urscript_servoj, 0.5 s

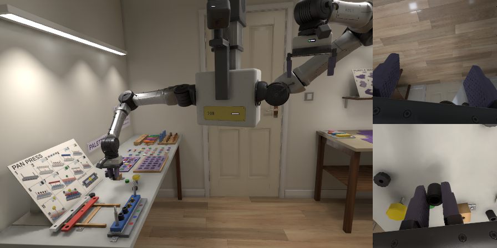R joints 61 89 -101 105 77 -52 1, 319 -544 868, 0 0 -100, 36 -93 0, 21. L joints -3 126 28 120 132 -90 41, 342 336 1347, 0 0 -100, 0 -100 0, 94. Torso joints 572. Base. Camera 1069 288 1333, -88 -44 -19, -44 90 -5
servoj([1.0726, 1.5463, -1.7654, 1.8412, 1.3377, -0.9119, 0.0110]) # right
rq_move(199) # right
servoj([-0.0509, 2.1930, 0.4962, 2.0998, 2.3113, -1.5719, 0.7084]) # left
rq_move(0) # left
set_torso([0.572])
set_base([0.000, 0.000, 0.0000])

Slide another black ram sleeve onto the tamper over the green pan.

servoj([1.2299, 1.3619, -1.7991, 1.9391, 1.2781, -1.0796, 0.2932]) # right
rq_move(212) # right
servoj([-0.0511, 2.1920, 0.4953, 2.1016, 2.3101, -1.5705, 0.7092]) # left
set_base([0.000, 0.000, 0.0003])
